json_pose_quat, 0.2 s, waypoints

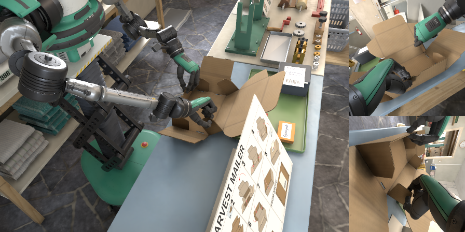R 595 -107 63, 68 3 -73, -5 100 0, 0, tips 14 37 105, 19 51 109, 6 46 63, -10 43 56, -22 42 51. L 447 29 63, 4 -35 -93, -99 11 -8, 0, tips 17 -39 123, 22 -51 125, 6 -50 123, -12 -48 121, -28 -49 109. Base. Camera 778 -721 784, -32 61 -73, 92 39 -9
{"right": {"position": [0.595, -0.107, 0.063], "rotation": [0.366, -0.023, 0.930, 0.008], "gripper": 0.000, "thumb": [0.014, 0.037, 0.105], "index": [0.019, 0.051, 0.109], "middle": [0.006, 0.046, 0.063], "ring": [-0.010, 0.043, 0.056], "little": [-0.022, 0.042, 0.051]}, "left": {"position": [0.447, 0.029, 0.063], "rotation": [0.105, 0.652, -0.736, 0.148], "gripper": 0.000, "thumb": [0.017, -0.039, 0.123], "index": [0.022, -0.051, 0.125], "middle": [0.006, -0.050, 0.123], "ring": [-0.012, -0.048, 0.121], "little": [-0.028, -0.049, 0.109]}, "base": [0.000, 0.000, 0.000]}

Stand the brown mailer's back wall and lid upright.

{"right": {"position": [0.577, -0.107, 0.046], "rotation": [0.388, -0.026, 0.921, 0.012], "thumb": [0.020, 0.056, 0.093], "index": [0.024, 0.035, 0.095], "middle": [0.006, 0.046, 0.064]}, "left": {"position": [0.449, 0.029, 0.057], "rotation": [0.105, 0.654, -0.735, 0.145], "thumb": [0.020, -0.071, 0.106], "index": [0.019, -0.032, 0.115], "middle": [0.005, -0.044, 0.120], "ring": [-0.012, -0.045, 0.119]}}
